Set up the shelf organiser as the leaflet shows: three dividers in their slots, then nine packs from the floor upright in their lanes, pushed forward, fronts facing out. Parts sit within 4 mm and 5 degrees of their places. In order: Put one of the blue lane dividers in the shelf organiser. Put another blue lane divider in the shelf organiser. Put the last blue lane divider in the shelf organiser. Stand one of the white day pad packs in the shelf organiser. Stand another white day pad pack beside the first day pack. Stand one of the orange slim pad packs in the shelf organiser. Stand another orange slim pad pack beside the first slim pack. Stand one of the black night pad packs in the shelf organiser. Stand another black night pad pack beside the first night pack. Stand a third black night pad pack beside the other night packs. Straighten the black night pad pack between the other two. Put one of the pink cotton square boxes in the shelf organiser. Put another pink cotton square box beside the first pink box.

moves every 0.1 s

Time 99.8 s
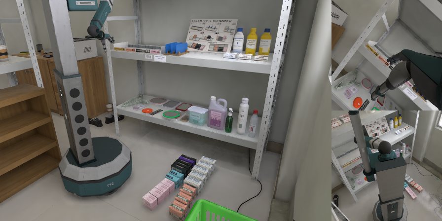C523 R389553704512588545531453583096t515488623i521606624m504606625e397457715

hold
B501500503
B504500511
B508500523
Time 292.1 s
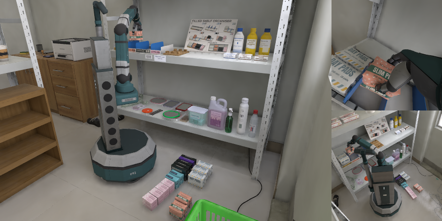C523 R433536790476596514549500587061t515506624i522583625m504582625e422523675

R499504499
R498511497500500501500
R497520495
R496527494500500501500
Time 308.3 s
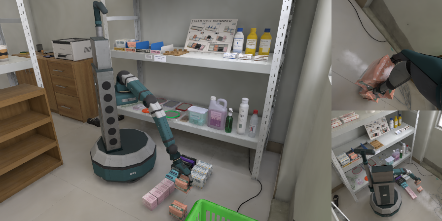C523 R531755547490598486581500442075t515498625i521588626m504590625e475634609

R499488501
R497474503t500507501i500497500
R494458506500500499500t500506501
R490446511499500499500m500496500
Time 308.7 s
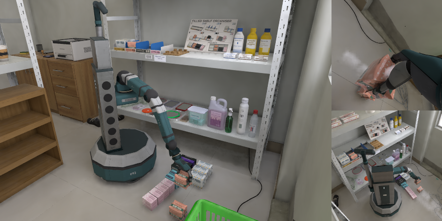C523 R530745548491598485581499442076t515498625i521589626m504590625e477620607

R486441516499500499500
R481440522498500498500
R478441526498500498500t500508501
R477442528497500498500i500496501
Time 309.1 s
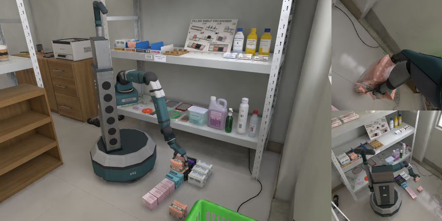C523 R523720557494598481581494442077t515497625i521589625m504590625e476589608

R478442529497499497500t500509501
R482441531497499497500t500508501i500496500
R487441532497498497500t500509501i500495500
R491440532497497497500t500510501i500494500m500495500
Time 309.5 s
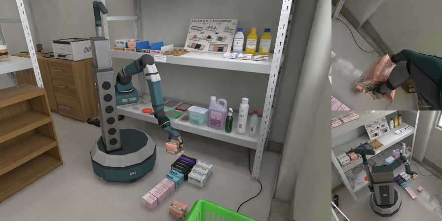C523 R515695570500597476582486444076t515498625i521588626m504590625e470564616

R495440532497496498500t500509501i500495500
R500440532498495499500t500507501i500496500
R504440532499494499500t500506501i500497500
R506439531500494499500t500504500i500498500m500496499
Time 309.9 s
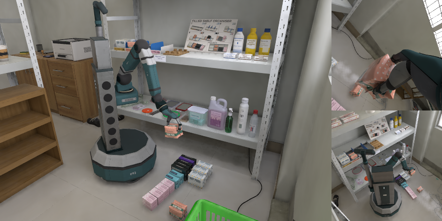C523 R515670583505596472585482451076t515498625i521588626m504590626e461542632

R508439532501494500500t500503500i500499500m500497499
R510439532501493500500i500499500
R512440532500493500500t500504501i500499500m500497500
R514440532501492500500t500504501i500499500
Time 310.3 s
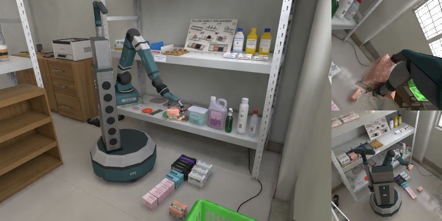C523 R518644596508596473589481459079t515495624i521589625m504590625e445528651

R515439532501492501500t500503501m500497500
R516439532501492500500t500504501i500499500
R517439532500492500500t500507501i500498500m500496500
R518440532500491500500t500509501i500497500
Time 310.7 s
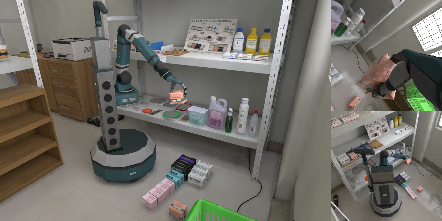C523 R524619609511596474593481469081t515494624i521589625m504591625e428523665

R518441534501491500500t500510501i500496500m500495499
R519441535501491500500t500508501
R519441536501491500500t500505501i500498501m500496500
R519443538501490501500
